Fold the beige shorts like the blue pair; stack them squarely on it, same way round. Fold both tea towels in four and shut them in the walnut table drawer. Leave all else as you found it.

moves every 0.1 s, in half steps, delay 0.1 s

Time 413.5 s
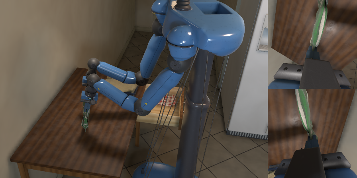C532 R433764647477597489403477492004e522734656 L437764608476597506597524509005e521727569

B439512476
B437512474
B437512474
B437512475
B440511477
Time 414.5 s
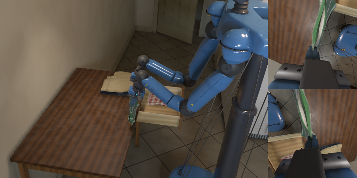C532 R508764661475597493403476509004e596734654 L505763622476597511597525493005e580727569

B487502495
hold
B497495499
B493489498
B488483497
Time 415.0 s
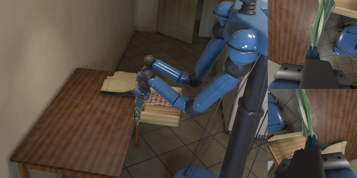C532 R516764662475597494403476510004e605734654 L512764623477597511597524491005e586727569

B483478496
B479472495
B476468494
B475466493
B474464493
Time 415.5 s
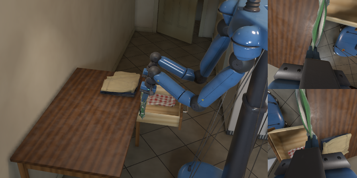C532 R528764677475597494404476512004e617734667 L524764638477597512596524489005e597727582

B473462493
B473461493
B473462493
B474464493
B475466494
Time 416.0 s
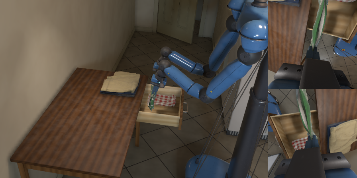C532 R547764700475597495404476515004e636734687 L542764661477597512596524486005e614727603

B478469494
B481474495
B485479496
B489484497
B493490498
